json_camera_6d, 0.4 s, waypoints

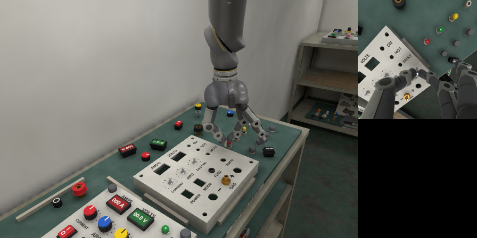R 137 48 709, 10 87 48, 99 -13 3, 2, tips 0 -14 176, 30 100 175, 0 11 178, -30 97 176. Base. Camera 501, -5 -88 -48
{"arm": {"position": [0.137, 0.048, 0.709], "rotation": [-0.087, -0.477, 0.874, 0.991, -0.133, 0.027], "gripper": 0.002, "thumb": [0.000, -0.014, 0.176], "index": [0.030, 0.100, 0.175], "middle": [0.000, 0.011, 0.178], "ring": [-0.030, 0.097, 0.176]}, "base": [0.000, 0.000, 0.000]}

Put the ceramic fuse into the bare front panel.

{"arm": {"position": [0.091, 0.095, 0.648], "rotation": [-0.240, -0.453, 0.859, 0.965, -0.206, 0.161], "gripper": 0.000, "thumb": [0.000, -0.008, 0.173], "index": [0.030, 0.100, 0.175], "middle": [0.000, 0.002, 0.175], "ring": [-0.030, 0.096, 0.176]}, "base": [0.000, 0.000, 0.000]}
